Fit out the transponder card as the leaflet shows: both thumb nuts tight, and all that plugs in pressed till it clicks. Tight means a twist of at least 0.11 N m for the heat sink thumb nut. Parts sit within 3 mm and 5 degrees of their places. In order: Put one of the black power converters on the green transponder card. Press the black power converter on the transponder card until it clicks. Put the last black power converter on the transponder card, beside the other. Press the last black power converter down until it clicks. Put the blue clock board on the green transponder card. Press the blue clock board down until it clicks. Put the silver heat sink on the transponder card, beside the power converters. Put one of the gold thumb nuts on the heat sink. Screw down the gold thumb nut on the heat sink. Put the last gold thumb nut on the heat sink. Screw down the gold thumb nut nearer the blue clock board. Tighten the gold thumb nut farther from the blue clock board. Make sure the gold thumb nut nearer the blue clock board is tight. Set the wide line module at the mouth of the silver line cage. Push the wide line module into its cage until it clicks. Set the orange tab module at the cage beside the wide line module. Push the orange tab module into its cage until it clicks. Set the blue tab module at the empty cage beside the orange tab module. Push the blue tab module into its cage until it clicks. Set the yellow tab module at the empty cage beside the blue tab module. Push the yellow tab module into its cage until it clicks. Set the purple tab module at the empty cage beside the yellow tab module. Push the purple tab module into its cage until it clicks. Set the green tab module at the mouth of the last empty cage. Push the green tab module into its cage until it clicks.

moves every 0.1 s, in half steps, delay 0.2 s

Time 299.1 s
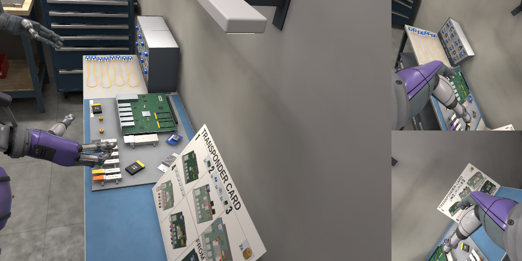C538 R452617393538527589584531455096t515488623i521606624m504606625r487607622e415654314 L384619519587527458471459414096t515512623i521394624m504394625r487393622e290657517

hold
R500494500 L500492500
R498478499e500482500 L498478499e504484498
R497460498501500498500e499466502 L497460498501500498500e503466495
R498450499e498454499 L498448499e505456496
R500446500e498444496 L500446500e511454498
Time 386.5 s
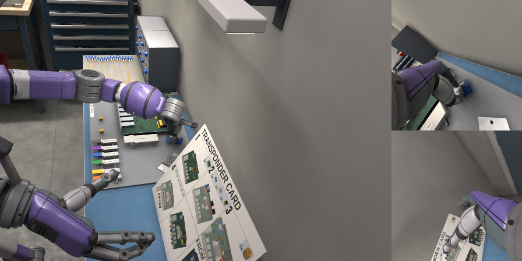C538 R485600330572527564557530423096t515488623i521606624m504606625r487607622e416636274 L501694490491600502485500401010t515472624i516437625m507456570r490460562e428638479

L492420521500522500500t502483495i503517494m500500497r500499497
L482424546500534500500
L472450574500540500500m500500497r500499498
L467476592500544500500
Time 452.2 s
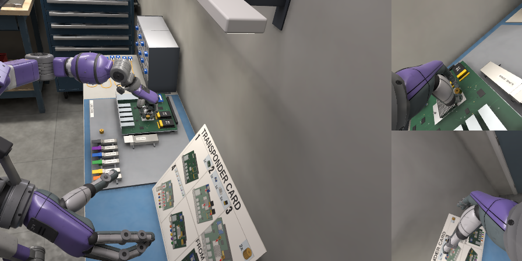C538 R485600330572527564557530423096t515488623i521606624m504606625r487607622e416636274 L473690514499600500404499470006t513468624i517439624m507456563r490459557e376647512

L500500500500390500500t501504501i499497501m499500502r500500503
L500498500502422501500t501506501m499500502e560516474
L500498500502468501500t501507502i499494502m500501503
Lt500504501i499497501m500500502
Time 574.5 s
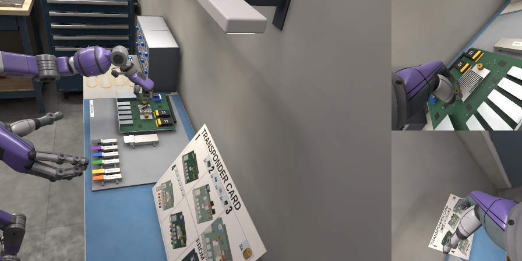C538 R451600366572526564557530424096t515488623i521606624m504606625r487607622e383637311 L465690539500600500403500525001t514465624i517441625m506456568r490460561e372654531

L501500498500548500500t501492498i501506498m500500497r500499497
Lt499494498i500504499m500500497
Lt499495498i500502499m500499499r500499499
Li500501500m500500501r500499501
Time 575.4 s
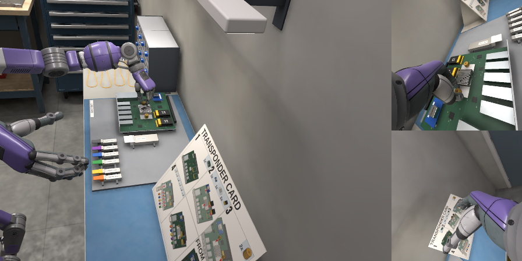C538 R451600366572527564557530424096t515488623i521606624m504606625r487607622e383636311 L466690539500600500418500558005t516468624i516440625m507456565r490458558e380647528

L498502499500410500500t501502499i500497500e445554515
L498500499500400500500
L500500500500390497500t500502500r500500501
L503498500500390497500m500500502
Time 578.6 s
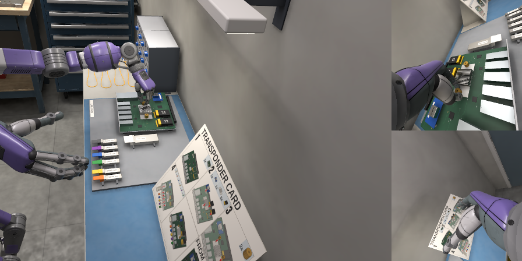C538 R451600367572527564557530424096t515488623i521606624m504606625r487607622e383636311 L466690539500600500419500559003t514466623i516442625m507455563r490457555e381647527

L500502500500458500500t500502500i500499500
L500502500500428500500t500502500i500498500
L500500500500412500500
L500500500500402500500
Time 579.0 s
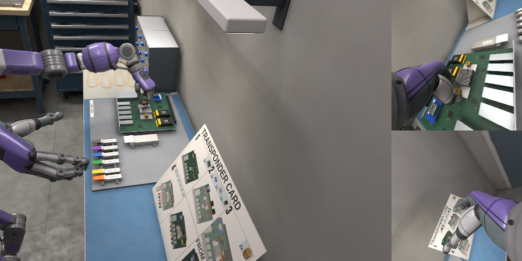C538 R451600366572527564557530424096t515488623i521606624m504606625r487607622e383636311 L466690539500600500408500540006t514469624i516440625m507455563r490457555e374654530

L500500500500398500500i500500499
L500500500500392500500
L500500500501390498500
L500500500501392498500
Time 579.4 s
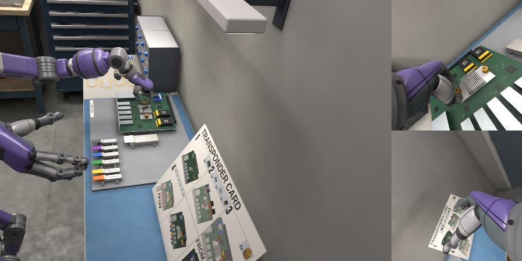C538 R451600366572527564557530424096t515488623i521606624m504606625r487607622e383636311 L465690539499600500405499468007t514469624i516439625m507455563r490457555e371660529

L500498500500420500500
L500498500500462500500
Li500501500
hold
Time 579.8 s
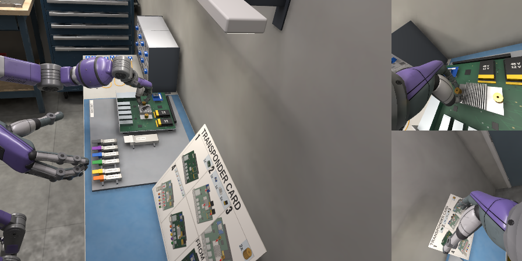C538 R451600366572527564557530424096t515488623i521606624m504606625r487607622e383636311 L466689539501600500444500417008t514469624i516438624m507455563r490457555e378661522

Lt501500500i499496501m500501503r500501502
L501502498t501498501i499501501m500501512r500503511
L500502500499502502500t502494499i501504499m500501510r500502510
L500502500500504500500t504473490i505526490m500500505r500501505
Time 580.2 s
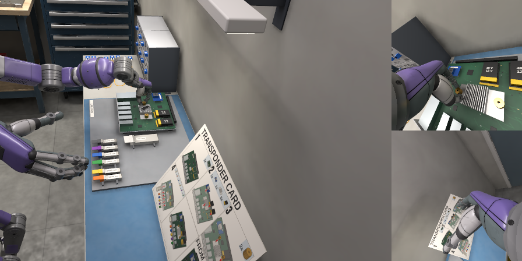C538 R451600366572527564557530424096t515488623i521606624m504606625r487607622e383636311 L466690539501600500446500416008t514469624i515437625m507456564r490458557e378661521

L500500500500504500500t501496499i501504499m500500502r500500502
L500500500500530500500t502481493i502518493m500500499r500500499
L500500500500570500500t505465482i505534481m500500497r500500497
L500500500500596500500t507457474i509541473r500500497
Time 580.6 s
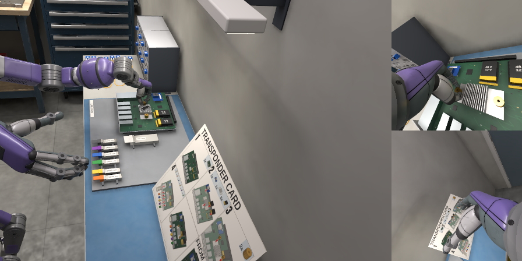C538 R451600366572527564557530424096t515488623i521606624m504606625r487607622e383636311 L466690539500600500442500419002t515465624i517440625m507457573r490460565e377661523

L500500500500604500500t506461478i509538477m500500497r500500497
L500500500500606500500t505465482i507534481m500500497r500500497
L501500498498604499500t504470486i506530485m500500497
L501500498498598499500t503477490i504523490m500500497r500499497
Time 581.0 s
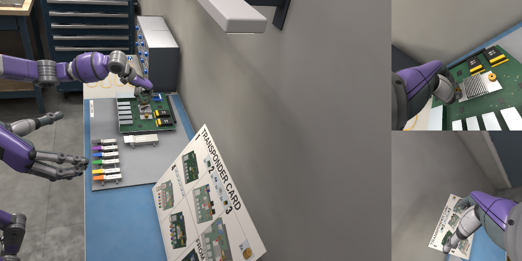C538 R451600367572526564557530424096t515488623i521606624m504606625r487607622e383636311 L465690539499600501403500476000t515464623i516441624m507457569r490460561e370659531

L501500498500592500500t502485495i503515495m500500497r500499497
L501500498500584500500t501490497i501510497m500500497
L502500497500552500500t502493498i499507498m500500497r500499498
Lt501494498i499505498m500499498
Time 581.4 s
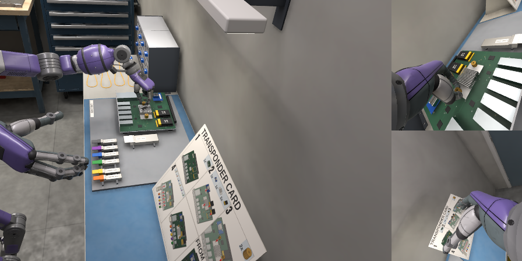C538 R451600367572527564557530424096t515488623i521606624m504606625r487607622e383636311 L465690539500600500411500546001t515465624i518441625m507456565r490459558e379649529

Lt501495499i500502500m500499500r500499500
L498500499500500500500t501494498i500503499
Lt501489497i501507498
Lt501490497
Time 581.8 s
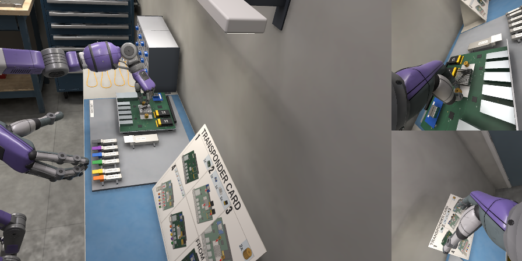C538 R451600367572527564557530424096t515488623i521606624m504606625r487607622e383636311 L466690539500600500419500559004t515467624i516441625m507456563r490458556e381647527

L501500498500498500500t501497499i501502499
L501500498500492500500t500501500i500499500
L502502501502462501500t500502500i500498500
L499502502500430500500t500502500i499497500
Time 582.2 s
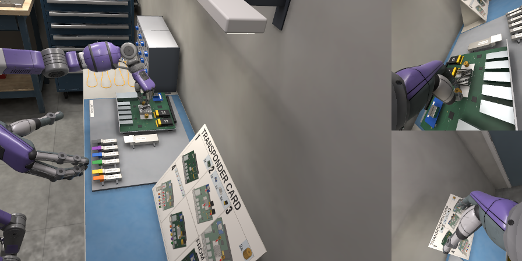C538 R451600366572527564557530424096t515488623i521606624m504606625r487607622e383636311 L466690539500600500418500558004t515467624i516441625m507455564r490458557e380648528

L498500499500410500500t501502500i500497500e445554515
L500500500500398500500i500498500
L502500501498392499500
L500500500498390499500t500501500i499499500m500501505r500502504
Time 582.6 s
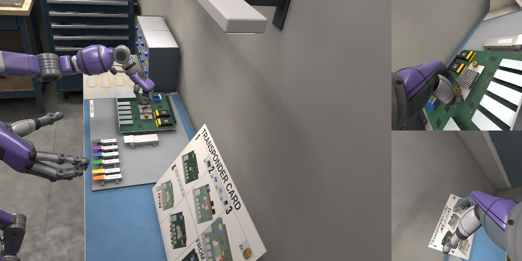C538 R451600367572527564557530424096t515488623i521606624m504606625r487607622e383636311 L465690539499600501400499509009t515470624i516437625m507455564r490458557e370658531

L500500500500390500500m500500504r500502506
L502498501502392501500m500500503r500502506
L502498501503420500500i500499500m499502504r500500505
L501500498503464500500m499502504
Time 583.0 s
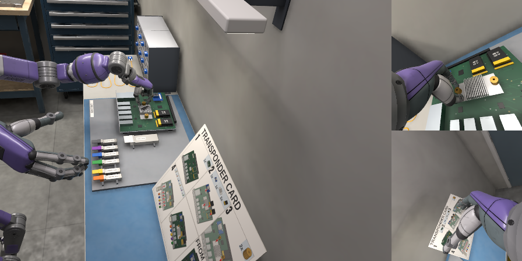C538 R451600366572527564557530424096t515488623i521606624m504606625r487607622e383636311 L465690539500600499425500433010t515471624i515436625m507456568r490460561e376662524

L498500499m500501504r500500502
L498500499499498502500
Lm500499502
hold
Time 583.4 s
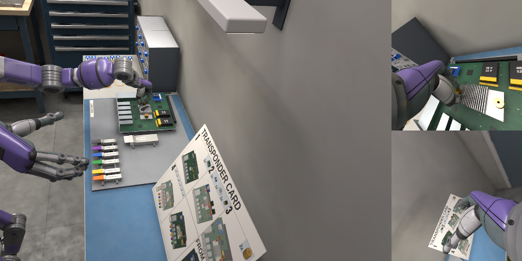C538 R451600367572527564557530424096t515488623i521606624m504606625r487607622e383636311 L465690539501600501445501416009t515471624i515435625m506458572r490460565e379661521

hold
Li500499500m500499501
L500502500500502500500t500496500i500503500
L500502500500504500500
hold
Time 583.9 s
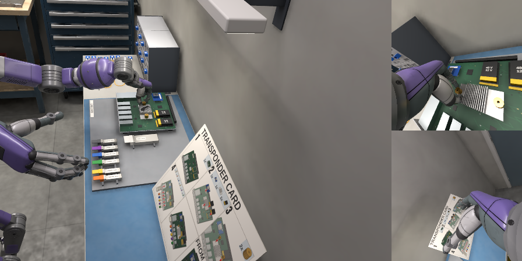C538 R451600366572527564557530424096t515488623i521606624m504606625r487607622e383636311 L466690539500600500446500416010t515470624i515434625m506457574r490460565e379661521

L499500502500510500500t501496499i501504499
L502500501500544500500t503477491i504522491m500500498r500500498
L502500501500582500500t500498499i500503499m499500500r500500501
L500498500500600500500t502477491i503521491m500500499r500500499
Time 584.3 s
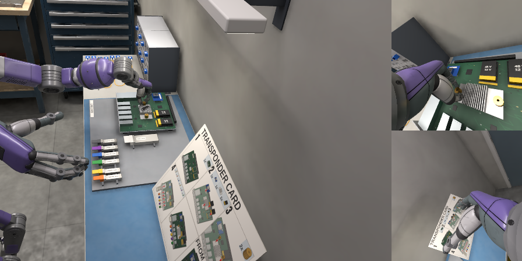C538 R451600366572527564557530424096t515488623i521606624m504606625r487607622e383636311 L466690539500600500438500421003t515466624i516439625m507456574r490460565e376662523

L500498500498606499500t506459476i508538477m500500497r500500497
L500498500498608499500t508451465i511546465r500500497
L501498498498604499500t508454469i511543469m500500497r500500497
L503498500498598499500t507458473i510541472m500500497r500500497
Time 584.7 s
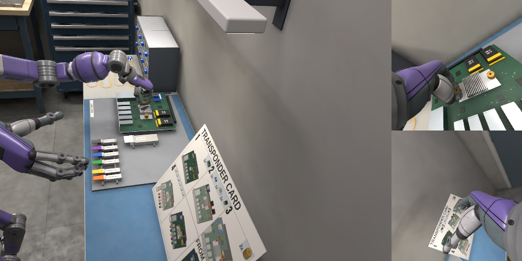C538 R451600366572527564557530424096t515488623i521606624m504606625r487607622e383636311 L465690539499600500401499483000t515464623i516441624m506456571r490460563e370659531

L504498498498592499500t506462477i509540476m500500497
L504496498498572499500t505465480i508537479m500500497r500499497
L503496495498536499500t503468484i507533483m500500497r500499497
L503496495500512500500t502472487i506530486m500500497
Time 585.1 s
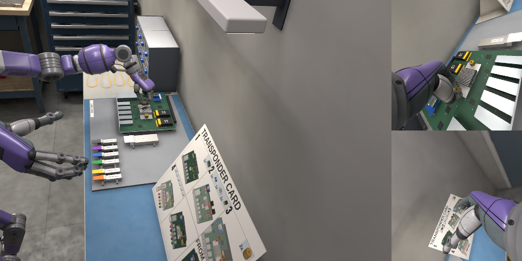C538 R451600367572527564557530424096t515488623i521606624m504606625r487607622e383636311 L465690539500600500414500551000t516463623i516440624m507456568r490460560e379649528

Lt502474488i505526488m500500497r500499498
Lt502478491i504521491
Lt501488496i502511496
L501498498500498500500t500498500i499501500m500500501r500501501
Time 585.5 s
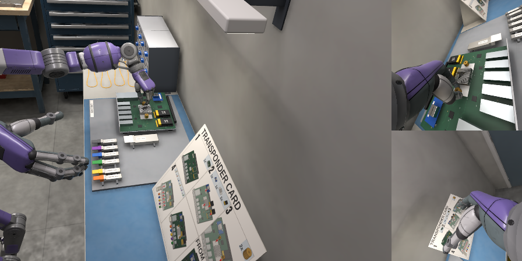C538 R451600367572527564557530424096t515488623i521606624m504606625r487607622e383636311 L465690539500600500419500559001t515465623i516441624m507456564r490458557e381647527

L501500498500480500500t501500500i499499500
L500500500500446500500t501500500i500498500
L500500500500422500500t501500499i500498500m500500501
L498500499500408500500t501501499i500498500
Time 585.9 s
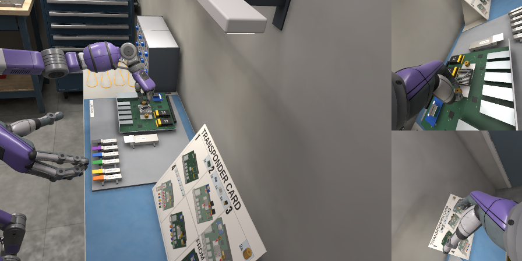C538 R451600366572527564557530424096t515488623i521606624m504606625r487607622e383636311 L466690539500600500413500549004t515467624i516440625m507456564r490459557e376652529

L500500497498398499500i499498500
L501500498498396499500
L501500498498392499500t500502500m500500502r500500501
L500500500500392500500t500503500m500500505r500501505
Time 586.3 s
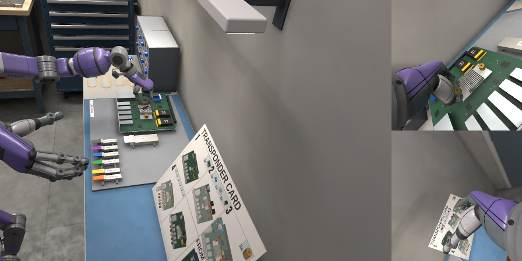C538 R451600366572527564557530424096t515488623i521606624m504606625r487607622e383636311 L465690539500600500402500481007t516468623i516437625m507456565r490459557e370660530

L502500501500396500500t500502501r500501506
L500500500502430501500m500500505r500500506
L500500500502474501500i500500501m500501504
Lr500500502
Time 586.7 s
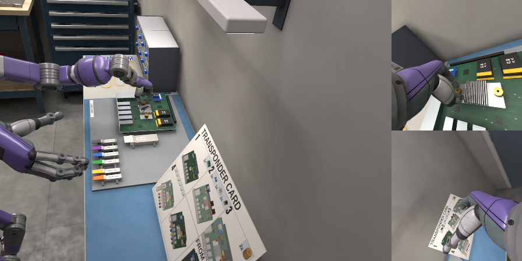C538 R451600366572527564557530424096t515488623i521606624m504606625r487607622e383636311 L466690539501600500441500419009t515471624i515436625m507456570r490460563e378661522

Lt500501500m499500502
Lt500498500i500503500m499499502r500500501
Lt500495499i501507498m500499501
L498500499499502502500t502476492i504524491m500500498r500500499
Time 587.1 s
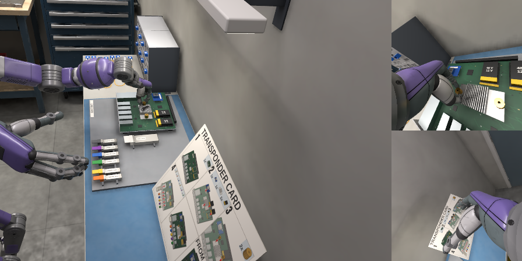C538 R451600366572527564557530424096t515488623i521606624m504606625r487607622e383636311 L466690539501600500446501416009t515471624i515436626m506457573r490460565e378661521

L498500499500504500500t505459478i508539476m500500497r500500497
L498500499500508500500t507455472i510543469m500500497
L501500498500540500500t506458474i509541471m500500497r500500497
L501500498500580500500t506460477i509540474m500500497r500500497
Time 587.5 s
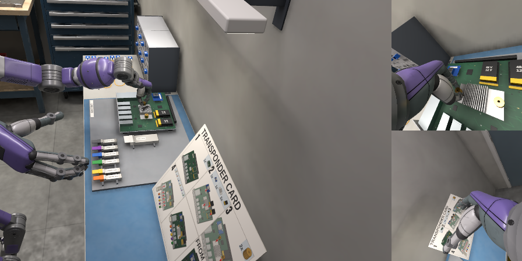C538 R451600367572527564557530424096t515488623i521606624m504606625r487607622e383636311 L465690539500600500444500417000t515464623i516442624m506457572r490460564e378661522

L500500500500600500500t506464480i508537478m500500497
L500500500499604502500t505469484i507534482m500500497r500500497
L500500500497606500500t504475489i505528487m500500497r500499497
L501500498498604499500t503481493i504522491m500500497
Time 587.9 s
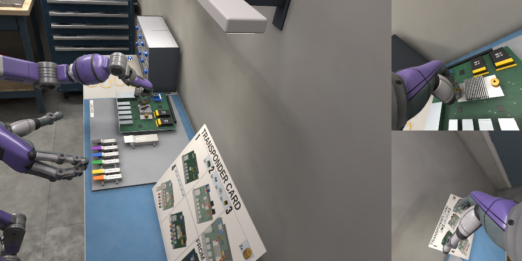C538 R451600367572527564557530424096t515488623i521606624m504606625r487607622e383636311 L465690539499600501407500462000t515464623i516441624m506456568r490460560e370660530

L501500498498600499500t502489496i502514495m500500497r500499498
L501500498500592500500t502493498i501509497m500500497r500499498
L500500497500576500500t501495499i500506498m500499498
L500500497498540499500t501493498i501507497r500499499
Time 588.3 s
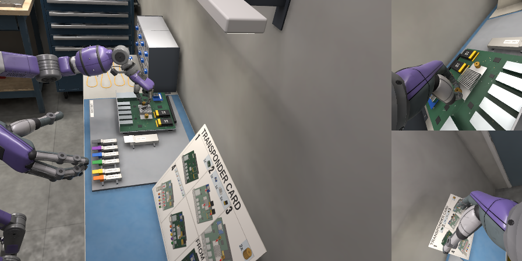C538 R451600367572527564557530424096t515488623i521606624m504606625r487607622e383636311 L466690539500600500407500536002t515465623i516441625m506456565r490459557e377651529

L500500497500514500500t502487496i502512496
Lt503481493i503517493r500499500
Lt504473489i505525489
L500500500500498500500t502482494i503516494
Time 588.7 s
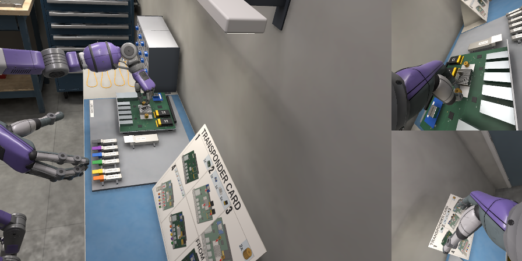C538 R451600367572527564557530424096t515488623i521606624m504606625r487607622e383636311 L466690539500600500419500559003t515467624i516442624m507455563r490457556e381647527

Lt500497499i500502499
L500500500500482500500t500501500i500498500r500501500
L500502500502448501500t500502500i500498500
L499502502500420500500t500502500i500498500
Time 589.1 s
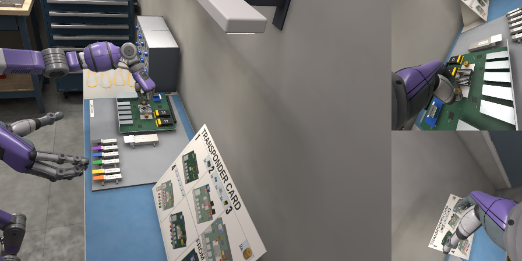C538 R451600366572527564557530424096t515488623i521606624m504606625r487607622e383636311 L466690539500600500418500558004t515467624i516441625m507455563r490457556e380649528

L497500500501406498500
L500500500500398500500
L501500498498396499500
L501500498498390499500
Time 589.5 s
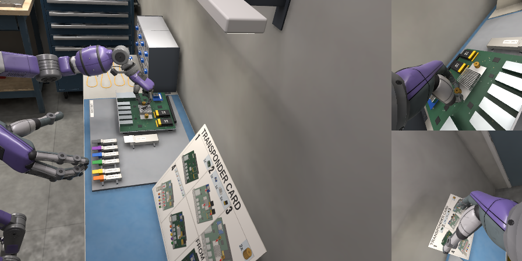C538 R451600366572527564557530424096t515488623i521606624m504606625r487607622e383636311 L465690539499600501400499502008t515469624i516438625m507455563r490458556e370658531

L500500500500390500500
L502500501502394501500i500502499
L500500500502432501500
L500498500502472501500
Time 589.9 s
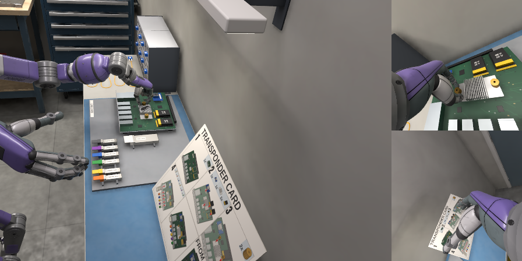C538 R451600366572527564557530424096t515488623i521606624m504606625r487607622e383636311 L466690539500600500429500430008t515469624i516438625m507455563r490458556e376661523

Le502494501
L498500499500500500500
hold
hold
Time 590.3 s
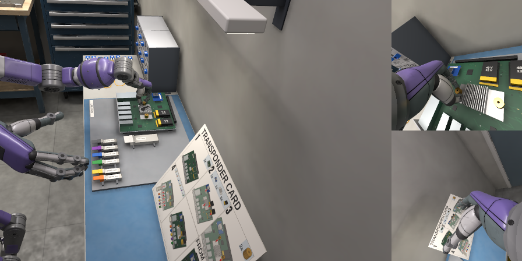C538 R451600367572527564557530424096t515488623i521606624m504606625r487607622e383636311 L465690539500600500446500416007t515469624i516439624m507455563r490458556e378660522

L500500500500502500500t500499500i499496501m500501511r500502510
Lt501495499i500502500
L500500500500504500500t503476491i504521492m500500507r500501506
L502500501500510500500t506458477i508540477m500500498r500499498
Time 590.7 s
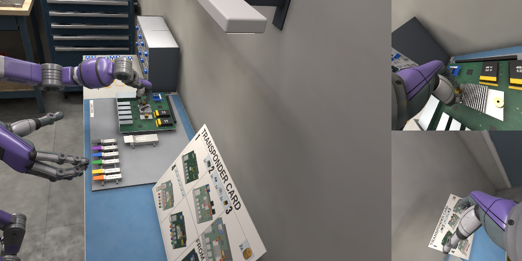C538 R451600366572527564557530424096t515488623i521606624m504606625r487607622e383636311 L465690539500600500445501417007t515469624i515437625m507457569r490460561e378660522

L502500501499544502500t509449462i512548461r500500497
L500500500499582502500i510546462m500500497r500500497
L500500500500600500500i511547462m500500497r500500497
L502498501498606499500t511452464i512548463m500500497
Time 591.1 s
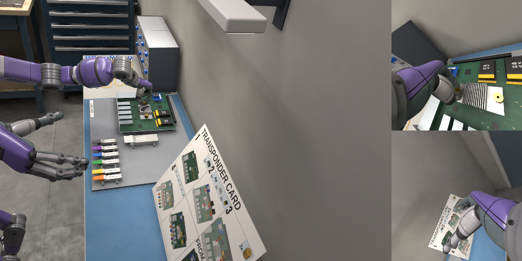C538 R451600366572527564557530424096t515488623i521606624m504606625r487607622e383636311 L465690539499600500427499432000t514463622i516441623m507457570r490460562e373661527

L505498503498608499500i512550462m500500497r500499497
L506498502498606499500t510455467i512550463m500500497r500499497
L506498499500598497500t509456469i512548466m500500497
L507498497498592499500t506458471i511547468m500499498r500499498
